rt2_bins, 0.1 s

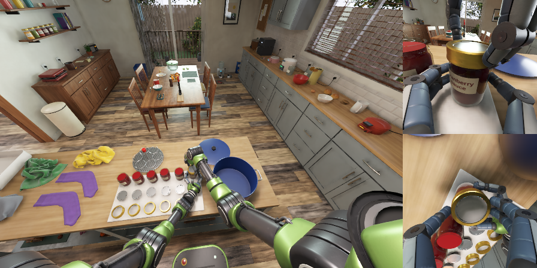R 613 -2 974, -10 -7 -99, -81 -57 12, 69, tips 0 -42 145, 12 43 147, -12 44 147. L 604 -4 921, 99 -2 -13, -2 -100 0, 62, tips 0 39 145, 12 -40 147, -12 -40 147. Base. Camera 115 -9 1834, 70 -8 -71, -11 -99 0

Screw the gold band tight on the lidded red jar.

0 128 128 128 128 129 149 102 128 128 128 128 128 128 128 128 128 128 128 128 128 128 128 160 128 128 128 128 128 128 128 128 128 128 128 128
